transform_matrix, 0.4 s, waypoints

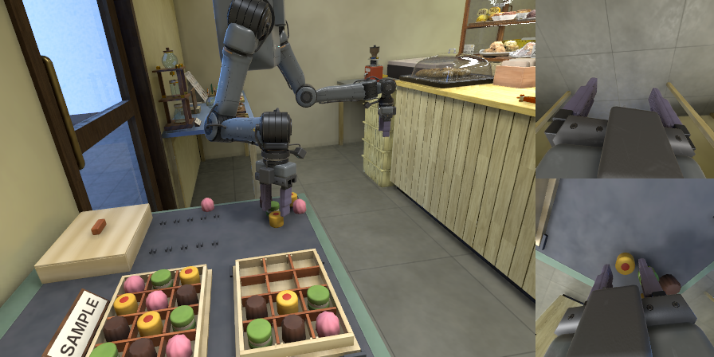R 119 -539 978, -6 -10 -99, -87 50 0, 49. L 541 286 939, 0 0 -100, 0 -100 0, 94. Base. Camera 231 -1260 1369, -16 91 -39, 99 14 -8
right matrix: -0.496 -0.866 -0.060 0.119 -0.860 0.499 -0.102 -0.539 0.118 0.001 -0.993 0.978; gripper: 0.049
left matrix: 1.000 0.000 0.000 0.541 0.000 -1.000 0.000 0.286 0.000 0.000 -1.000 0.939; gripper: 0.094
base: 0.000 0.000 0.000

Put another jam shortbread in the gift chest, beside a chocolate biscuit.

right matrix: -0.496 -0.866 -0.060 0.119 -0.860 0.500 -0.103 -0.539 0.119 0.000 -0.993 0.963; gripper: 0.043
